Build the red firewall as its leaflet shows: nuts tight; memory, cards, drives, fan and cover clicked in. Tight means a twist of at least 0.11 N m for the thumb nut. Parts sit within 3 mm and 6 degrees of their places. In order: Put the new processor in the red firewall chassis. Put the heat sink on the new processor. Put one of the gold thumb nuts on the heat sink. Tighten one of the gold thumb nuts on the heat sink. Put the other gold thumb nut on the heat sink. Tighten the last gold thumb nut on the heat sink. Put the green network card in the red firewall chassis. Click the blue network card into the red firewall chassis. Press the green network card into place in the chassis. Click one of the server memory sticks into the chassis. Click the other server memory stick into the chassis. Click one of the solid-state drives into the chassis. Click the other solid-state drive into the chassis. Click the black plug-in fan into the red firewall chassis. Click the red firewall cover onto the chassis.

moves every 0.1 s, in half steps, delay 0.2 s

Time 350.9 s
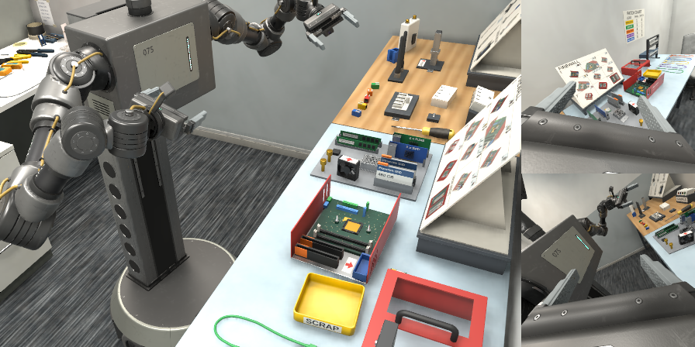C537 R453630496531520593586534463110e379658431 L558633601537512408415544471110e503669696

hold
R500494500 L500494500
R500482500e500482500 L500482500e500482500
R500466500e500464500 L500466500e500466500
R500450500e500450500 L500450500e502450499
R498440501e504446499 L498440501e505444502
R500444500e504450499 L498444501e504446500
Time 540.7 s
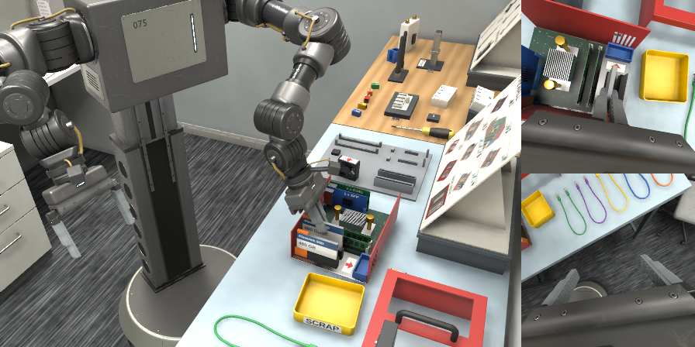C537 R422663420535588469433500426110e339597432 L533698461540589479453500412006e535603517

L500512500
L500524500
L500532500
L502528499
L503526500
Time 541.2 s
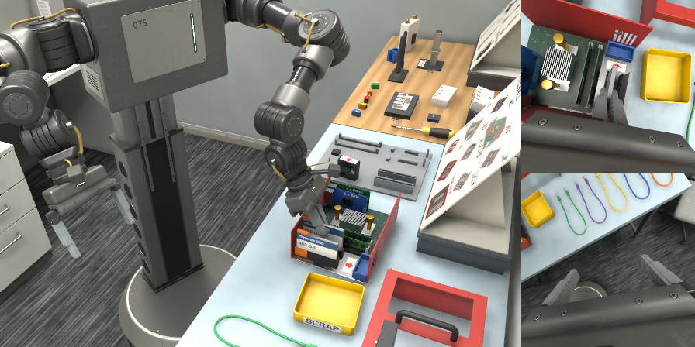C537 R422663420535588469433500426110e339597432 L533701461540589479453500412006e534605516

L504524499
L508532497
L508538497
L508540497
hold
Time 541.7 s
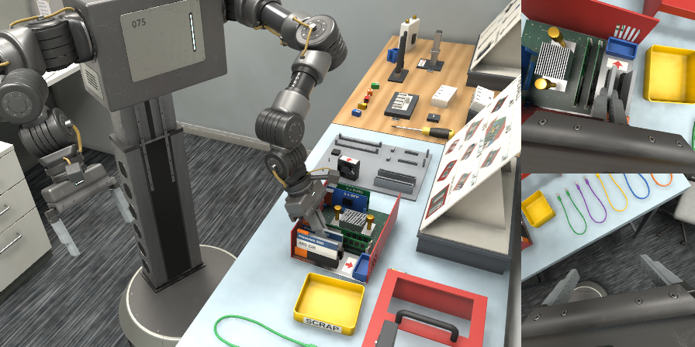C537 R421662421535588468433500426110e339597432 L533704461540589478453500412006e534607516

hold
L506528498
L504518499
L500506500
L498496501
L498494501
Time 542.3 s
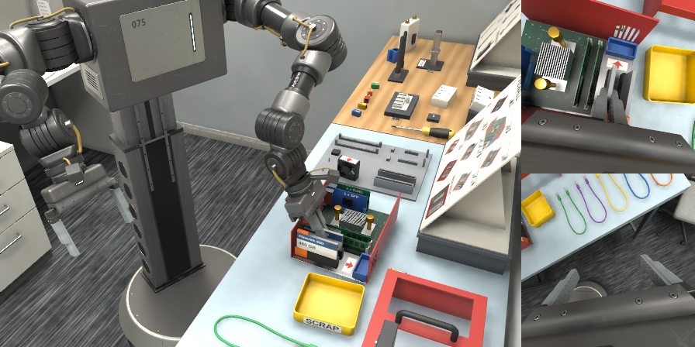C537 R421662421535588469433500426110e339597432 L533704461540589478453500412006e534607516

hold
hold
hold
hold
L498494501500500500510
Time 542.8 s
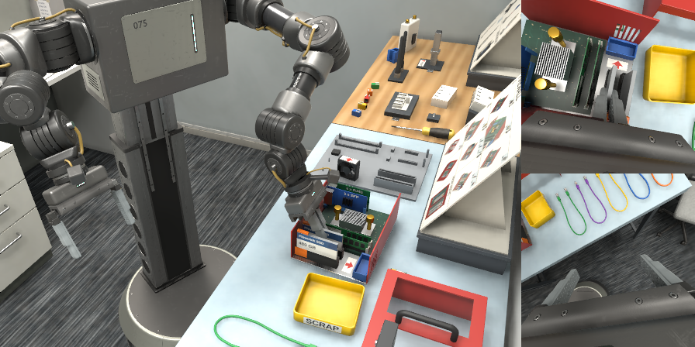C537 R422663420535588469433500426110e339597432 L533704461540589478453500412006e534607516

L498494501500500500509
hold
hold
L501490502
L500466500
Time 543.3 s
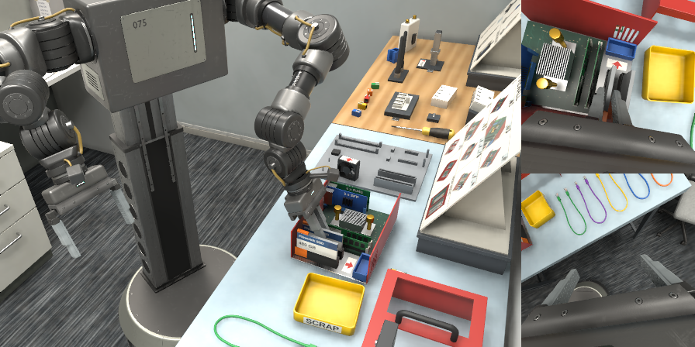C537 R422662420535588469433500426110e339597432 L532703461540589478453500412015e534606517

L502436506e509448506
L505414516e517428513
L516416543501494502500e533426528
L526432570499484506500e545426542
L535460596498468511540e551438550
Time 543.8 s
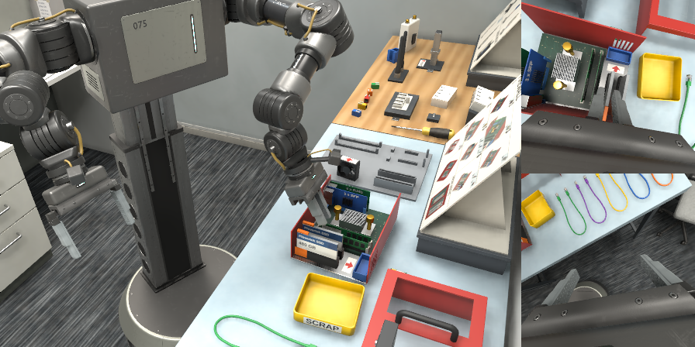C537 R422663420535588469433500426110e339597432 L533690463540589478453500412015e536598518

L541476608499452516540e553444556
L540490614500436520540e554466557
L538496613501426519540e550478555
L535504610502420516539e541480550
L536508607502418513500e537484547
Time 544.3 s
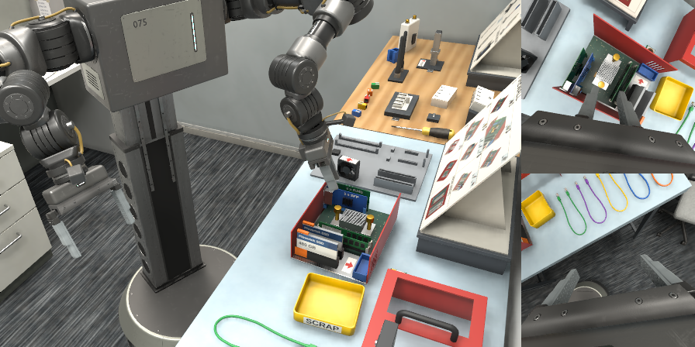C537 R422663420535588469433500426110e339597432 L541682486536593490486495401041e548584529

L536512607504418509500e542500551
L536514607505418506500e543510553
L537520609507420503500e533502545
L538524611507424500500e532504548
L536530607508438497500e535514551
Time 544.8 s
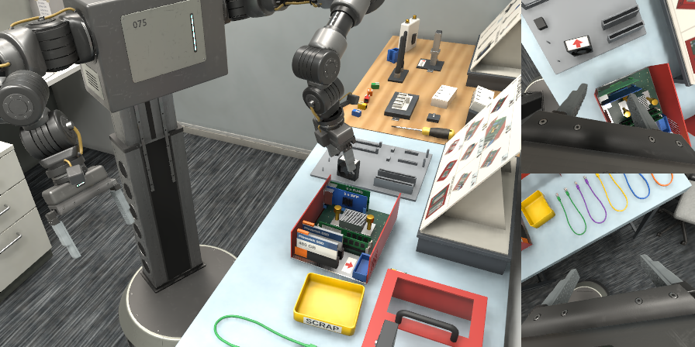C537 R422663420535588469433500426110e339597432 L550684512526596513551498414073e558582542

L535538606508454497500
L530546589505472496500
L524552564503486498500e530548542
L514542537
L506524515
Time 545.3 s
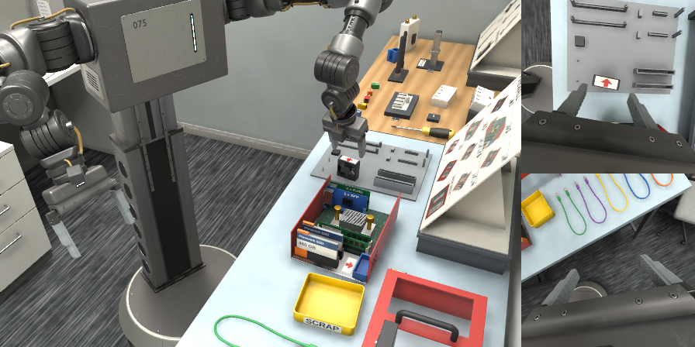C537 R422663420535588469433500426110e339597432 L558693536520594527581500442073e567586555

hold
hold
hold
L500516500
L500532497498502501500
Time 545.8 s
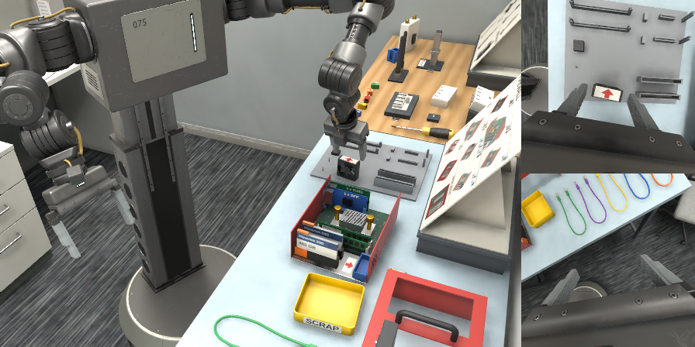C537 R422663420535588469433500426110e339597432 L559697539520594528582500442073e569592558

L499538498
L500534500
L500530500
L500526500
L500516500
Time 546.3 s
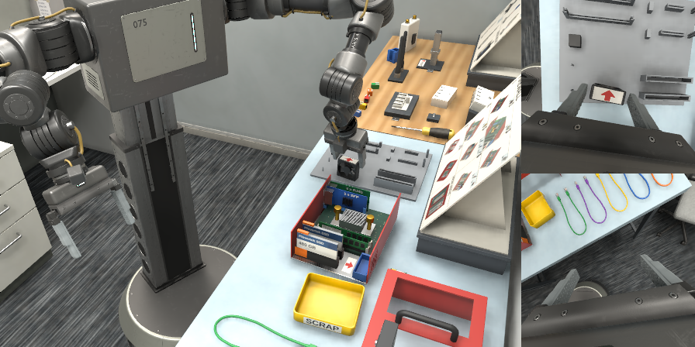C537 R422663420535588469433500426110e339597432 L559704539520594527581500442073e569597557

hold
hold
L500500500500500500460
L500500500500500500460
L500500500500500500460
L500500500500500500460
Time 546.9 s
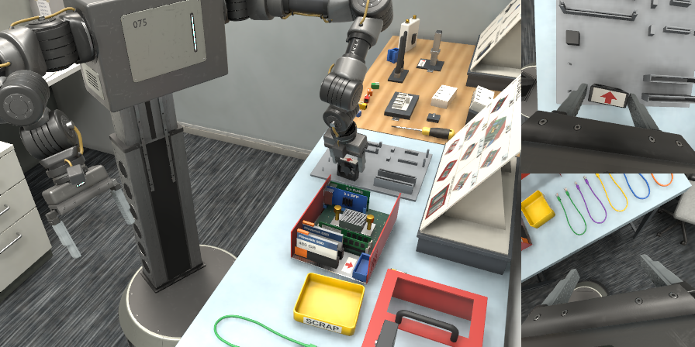C537 R422663420535588469433500426110e339597432 L559707539520594527581500442073e569599556

L500500500500500500490
L500500500500500500490
L500500500500500500490
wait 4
L499476496500504500500
L499452488498508501500
L497430462498518504500
L494424433499528506500e482440476
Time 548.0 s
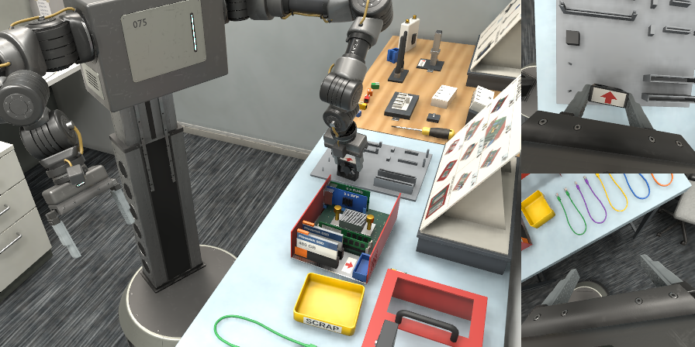C537 R422663420535588469433500426110e339597432 L559706538520594527581500441059e569599556

L495430405497538507500e470444455
L493442389496546505500e465454449
L495456380496550505500e460462445
L494466379496554505500
L494472376495556504500
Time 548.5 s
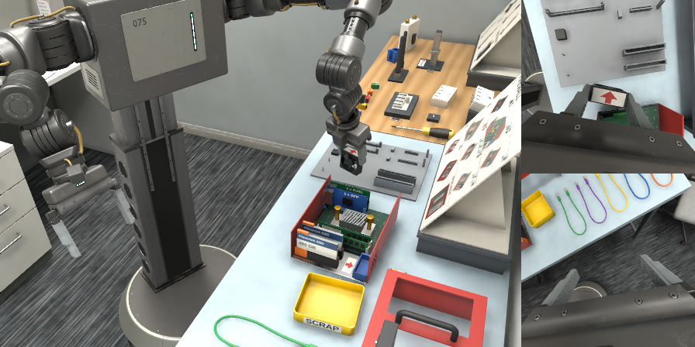C537 R422662420535588469433500426110e339596432 L559690522522596520564502423059e564586550

L491478375494558502500
L492486373496560501500
L493492371496562498500
L493500371496560495500e451520442
L492506373496558495500e449530443
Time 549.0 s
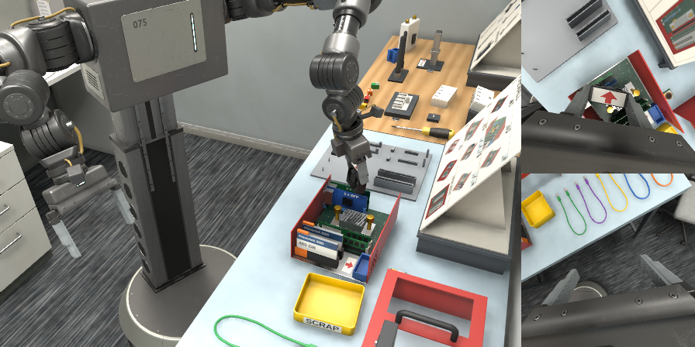C537 R422662420535588469433500426110e339597432 L557683492525597506522500402059e553582536

L493516374496554495500e446544443
L494526379497552492500e439558440
L494544386497546492500e436576443
L495562397499540491500e429590446
Re500500500 L497570428497532492500e442592461
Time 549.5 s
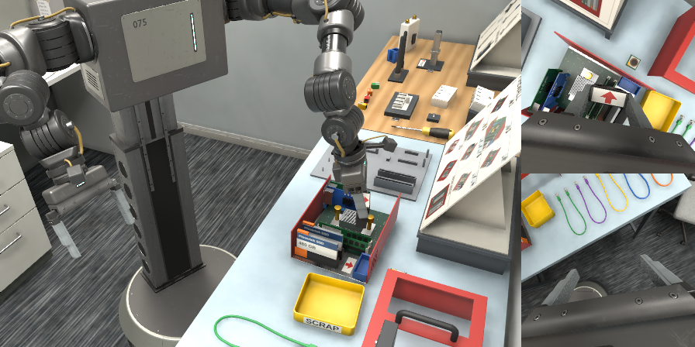C537 R422663420535588469433500426110e339597432 L555685462528596492475499403059e540590521

L498568460498522494500e462576478
L501542484498512497500e485542493
hold
hold
hold
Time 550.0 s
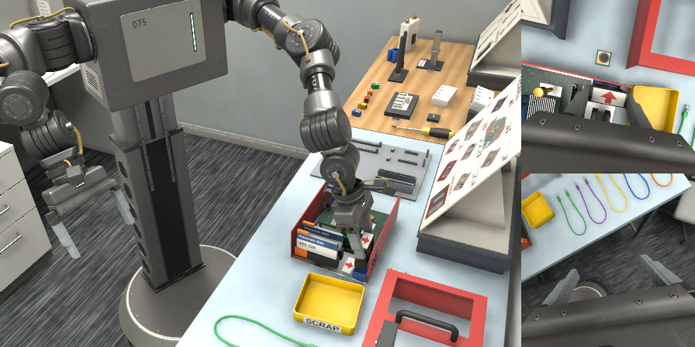C537 R422663420535588469433500426110e339597432 L554699446529594484453500412059e528608513

hold
L503506500
L506514501
L504518502
L503514500
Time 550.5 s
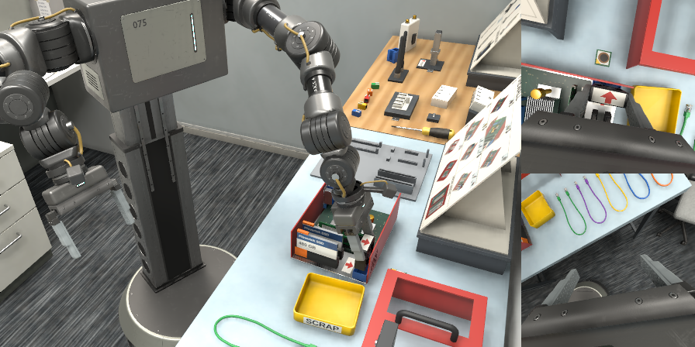C537 R422663420535588469433500426110e339597432 L554700446530594484452500412059e528609513

L500508500
hold
hold
hold
L500508500
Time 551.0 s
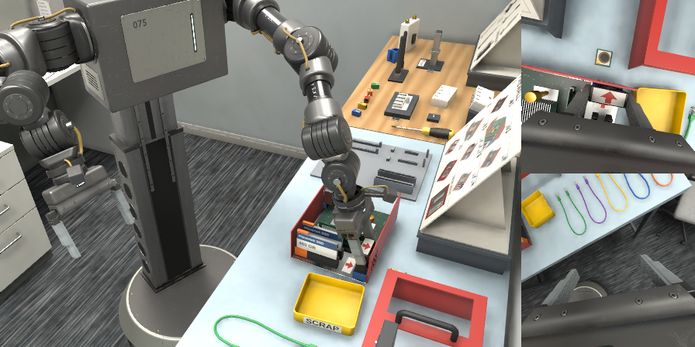C537 R422663420535588469433500426110e339597432 L555703446530594483452500412059e527612513

L500518500
L500524500
L502522499
L504520499e486532498
L504528499e483536497
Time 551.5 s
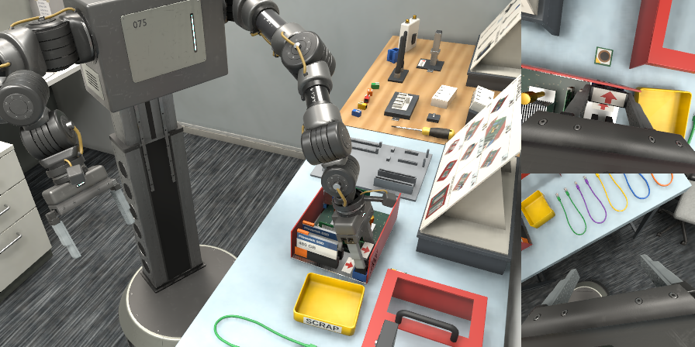C537 R422663420535588469433500426110e339597432 L555706446530594484452500412059e526614512

L504536499e483536497
L506542498e482534496
L506542498
hold
hold
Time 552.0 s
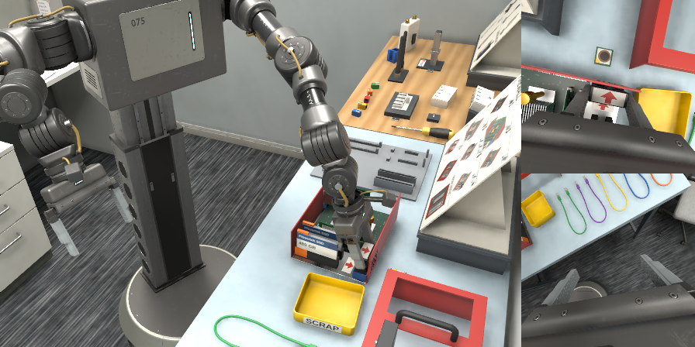C537 R421662421535588468433500426110e339597432 L555706446530594484453500412059e523618512

L504530499
L503518500
L501506502
L500496503
L500494503
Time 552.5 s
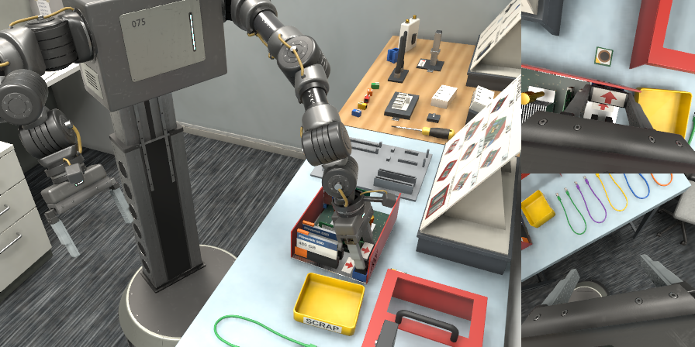C537 R421663420535588469433500426110e339597432 L555706446530594484453500412059e524617512

hold
hold
L498494501500500500510
L498494501500500500509
hold
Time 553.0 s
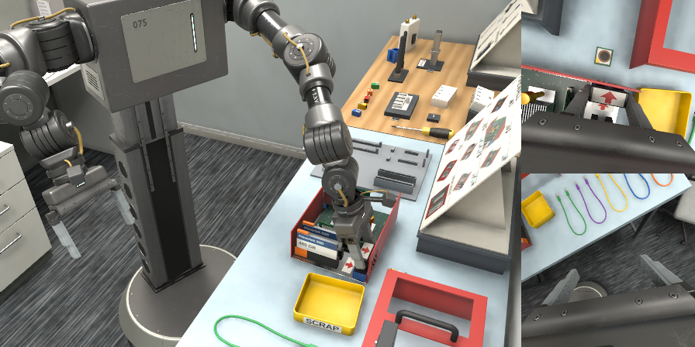C537 R422663420535588469433500426110e339597432 L555706446530594484453500412059e526615513

hold
L500498500
L500476500
L501450502
L502422516500498500500
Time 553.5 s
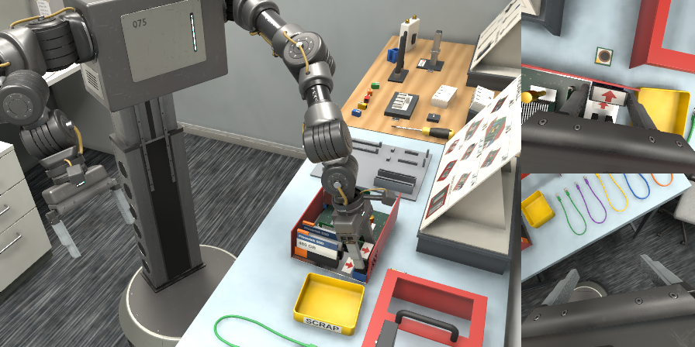C537 R422663420535588469433500426110e339597432 L554705446530594484453500412068e526615513

L502408533500496500500
L504406556499494498500
L505416578500494497500
L506432597500494497500e579426571
L507444606500492497500
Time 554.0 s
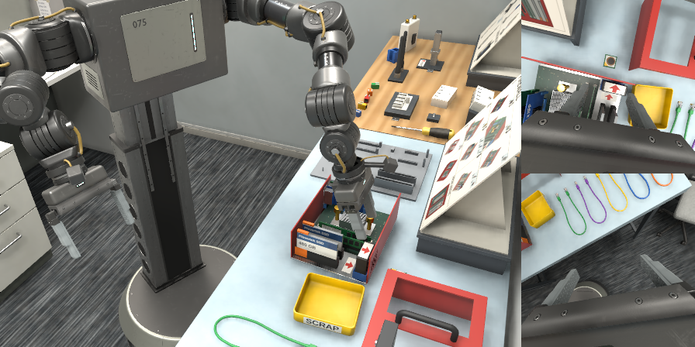C537 R422663420535588469433500426110e339597432 L555686453531594484455500411068e537600518

L508456613500492497500
L506464614499490498500e557446575
L507470619499490498500e550446575
L508476620500490497500e539444571
L506480621500492497500e533450570
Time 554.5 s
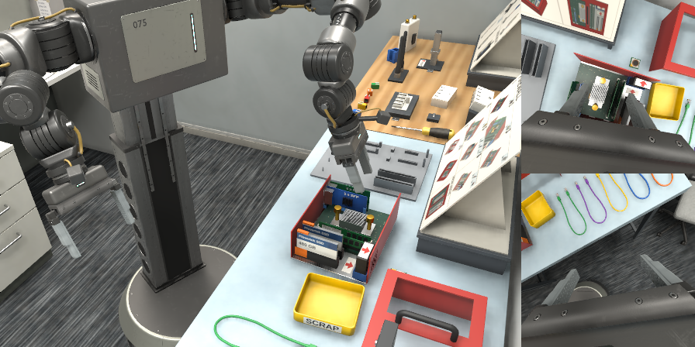C537 R422662420535588469433500426110e339597432 L556674478535593485461499408068e554585536

L506482621500492497500e533458573
L506486621502492499500e534470577
L508490620502492499500e534482577
L506492607e529486570
L504494584500496500500e521490556
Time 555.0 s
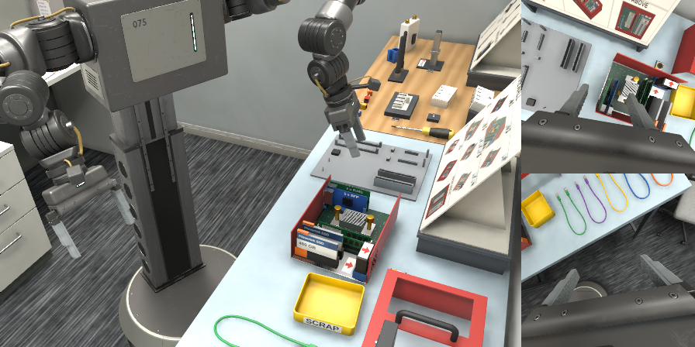C537 R422663420535588469433500426110e339597432 L558669506538592486467500406068e563574553

L503496552
hold
hold
hold
hold
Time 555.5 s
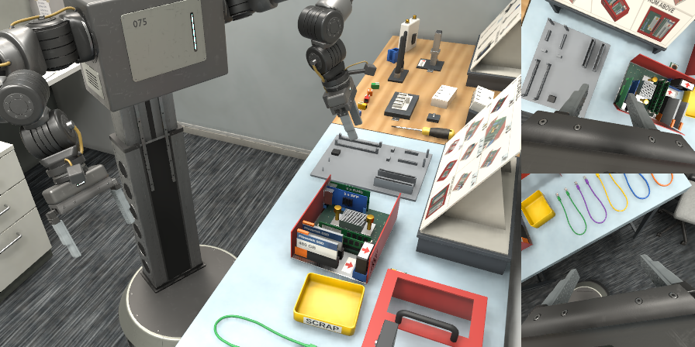C537 R422662420535588469433500426110e339597432 L559668521538591487469499405068e568572565

B502500504
B510500516
B520501534
R509502496 L506504498 B529501549
B536502558
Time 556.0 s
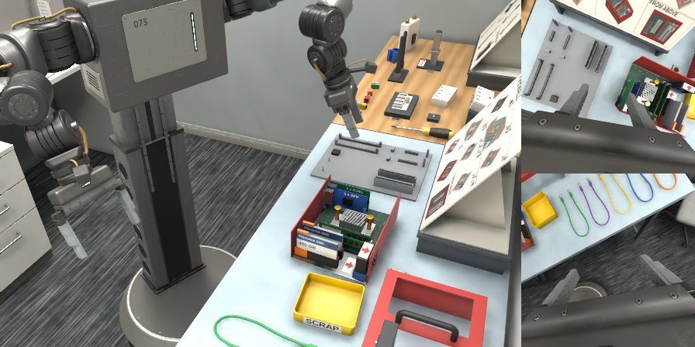C537 R427662419536588470436500423110e342597429 L561667524539591488472500404068e568572567

L509506499 B539502562
L502500504 B540502566
B536502561
B530501552
B522501538
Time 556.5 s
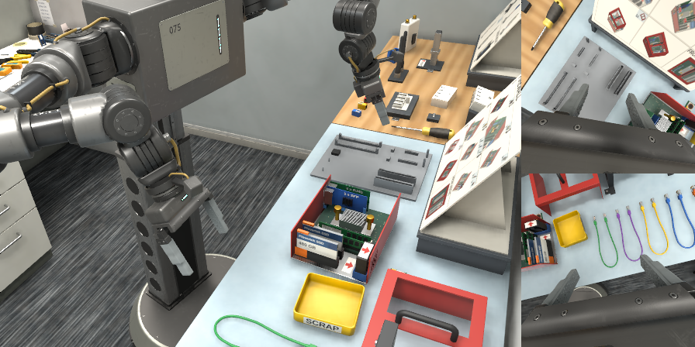C537 R476663410541589479454500411110e387597403 L583668542540592497494500400068e579572586

L496498499 B512500520
hold
R489498499 L491496496
R490498501 L494496500
hold
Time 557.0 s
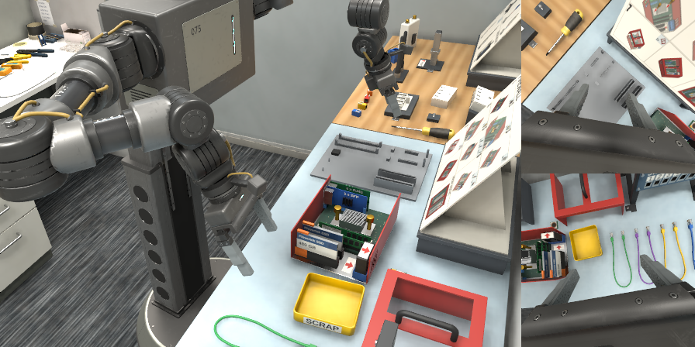C537 R496663409543589483462500407110e413597392 L590668551540592501503500400068e582572596

hold
hold
hold
hold
hold
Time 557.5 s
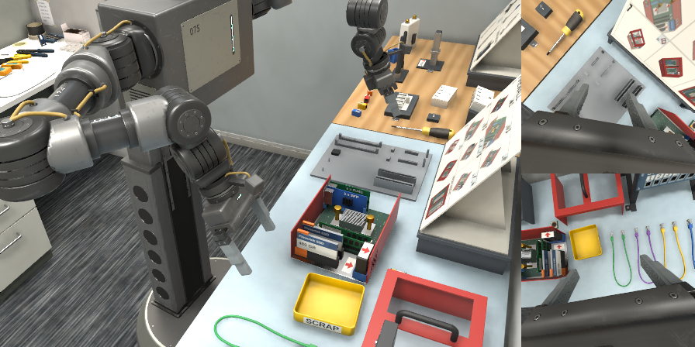C537 R496663410543588483463500407110e413597392 L590668551540592501503500400068e582572596

hold
L502500499
R508496500500500500460
R527480494500500500460 L500500500
R552466485500500500460e548466501
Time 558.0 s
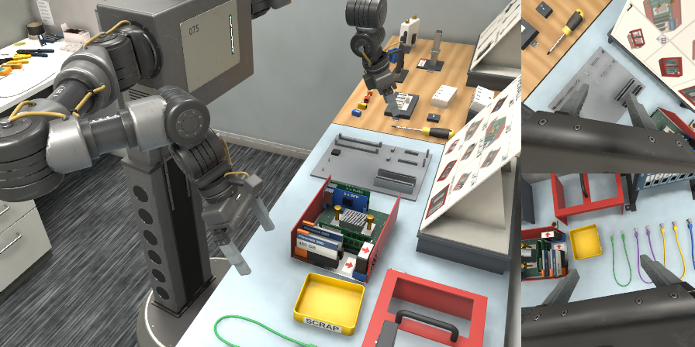C537 R495663410543588483463500407110e413597392 L589668551540591501503500400068e582572596

R581468477501502502460e573460502
R601480474501502502460
R611496473501502502461
R613504472501502502500
R612510470
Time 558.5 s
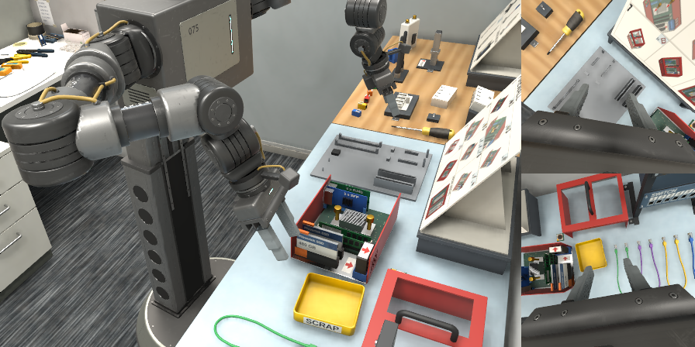C537 R512657405542589483462500408047e425591393 L589668551540591501503500400068e582572596

R610516471500504500500
R610520471
R610526471501504502500e603508533
R608530471e600508538
R606536472
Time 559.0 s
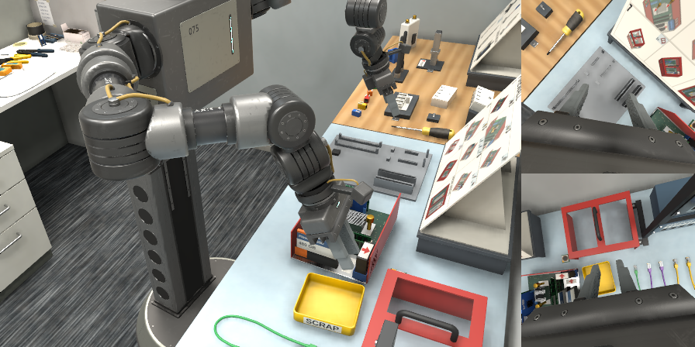C537 R538660398541590483460500408029e449592397 L589668551541591501503500400068e582572596

R603542473498502501500
R601550474
R593562476500502500500
R581572479500502500500
R558574484
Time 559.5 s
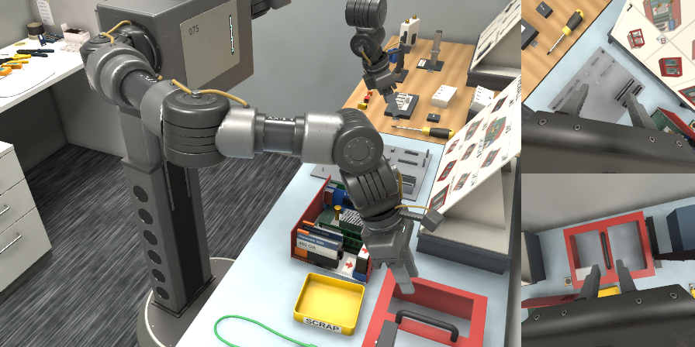C537 R563670392539590483459500409029e474596408 L589668551541591501503500400068e582572596

R533562491498502501500
R511538495
hold
hold
hold
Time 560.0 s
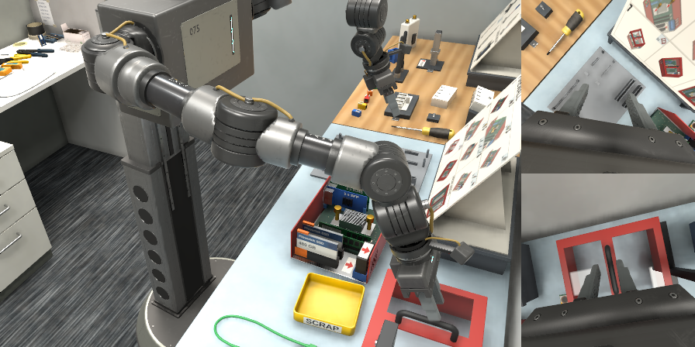C537 R574683389538591482458500409029e491607422 L589668551540591501503500400068e582572596

R500504500
R500520500
R496536501500502500500
R496542501
R498538501
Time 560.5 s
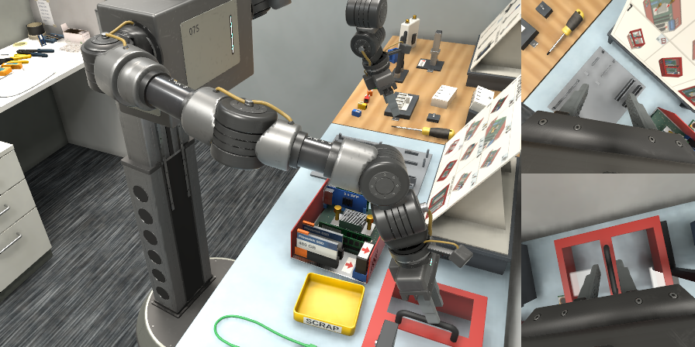C537 R573686389538591482457500410029e491608422 L589668551540591501503500400068e582572596

R500536500
R500530500
R500520500
hold
hold
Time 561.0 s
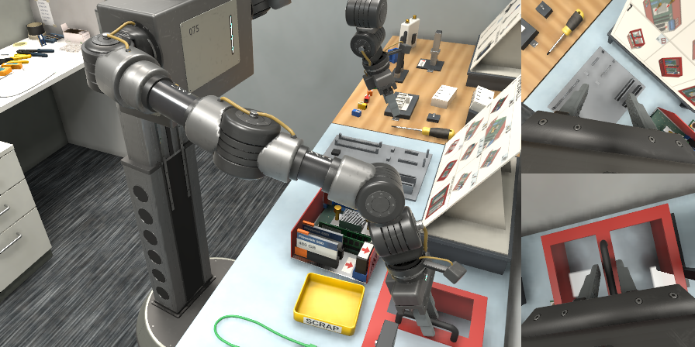C537 R573694389538591482457500410029e492614424 L589668551540591501503500400068e582572596

R498500501500500500471
hold
hold
hold
hold
hold
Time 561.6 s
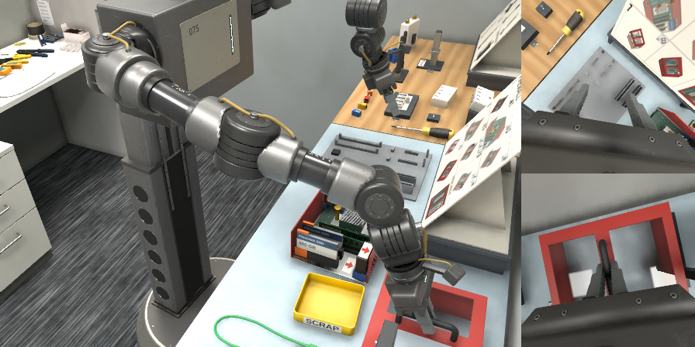C537 R573695389538591481457500410011e492614425 L589668551540591501503500400068e582572596

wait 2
R500478500
R501454502
R498418509
R494396523
R489388541
R485392556
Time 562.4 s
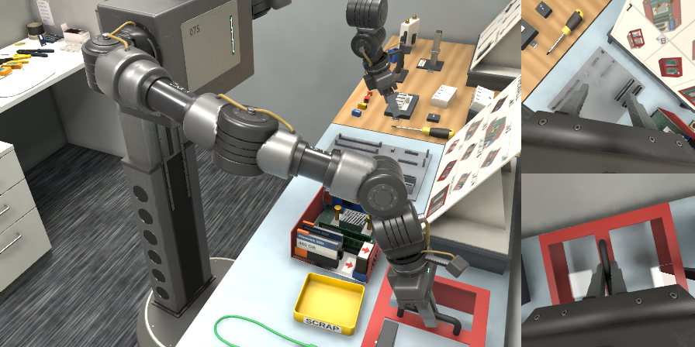C537 R573688389537591482457500410011e490610422 L590668551540592501503500400068e582572596

R479408572
R476420586
R474436599
R472448606502502499500
R469460611e499462504
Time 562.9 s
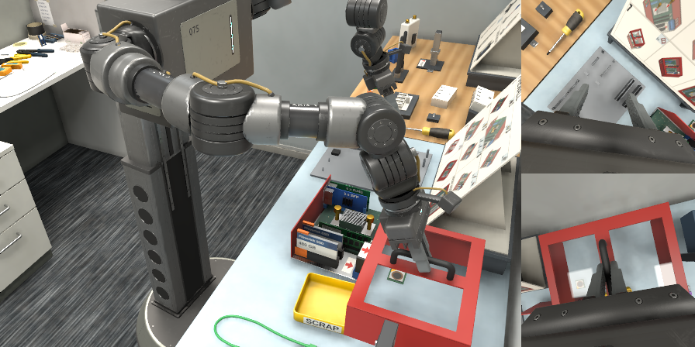C537 R569666403538591481456500410011e483595415 L589668551540591501503500400068e582572596

R470470613e506444515
R468480615500500500500e513440523
R469488617e522440535
R468496615501502502500e530456541
R469502617501502502500e535454550
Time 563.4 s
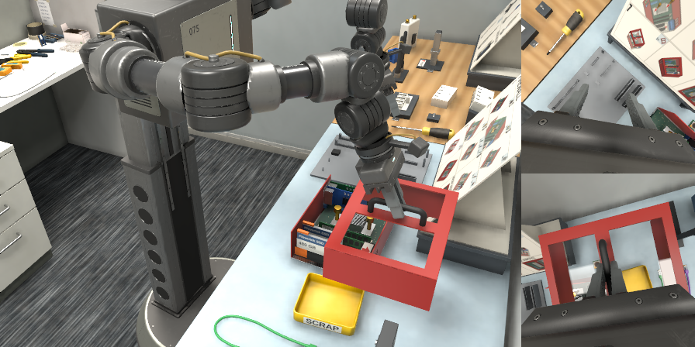C537 R562657429538591481455500411011e482585416 L589668551540591501503500400068e582572596

R468512615e541464557
R468518615500500500500e543462565
R467528611e546478566
R471534602500502500500e548498565
R477544581e544520552
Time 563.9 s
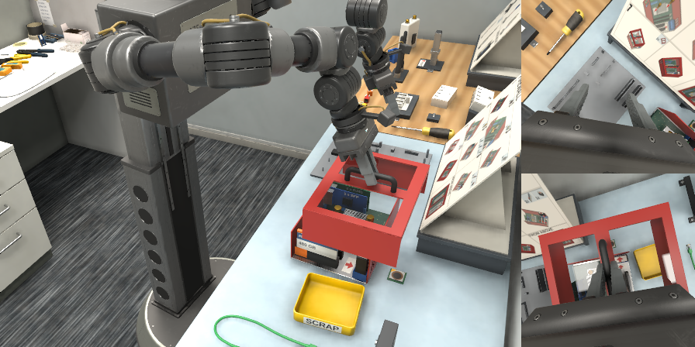C537 R555659456537591480453500412011e491575428 L589668551540591501503500400068e582572596

R485546556e533526536
R489532528
hold
R496498501
hold
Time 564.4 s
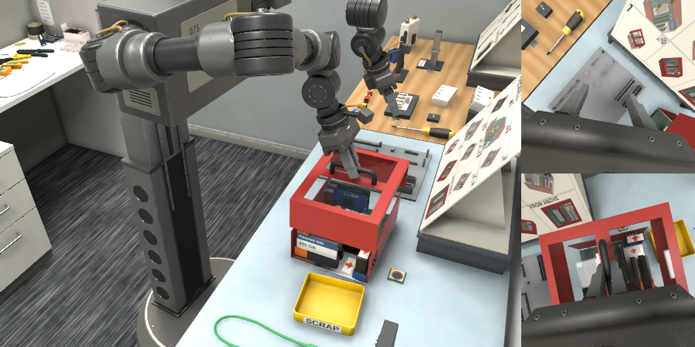C537 R551668473537591480452500412011e500578440 L589668551540591501503500400068e582572596

hold
hold
R500504500
R499512498
R498516499
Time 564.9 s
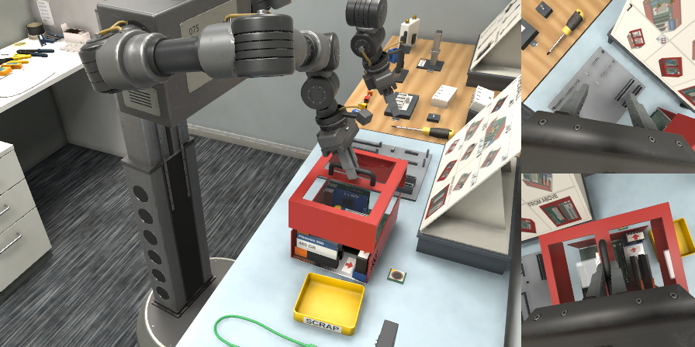C537 R550669473537591480452500412011e500578440 L589668551540591501503500400068e582572596

R498514499
R498512501
R498510501
R499506502
hold
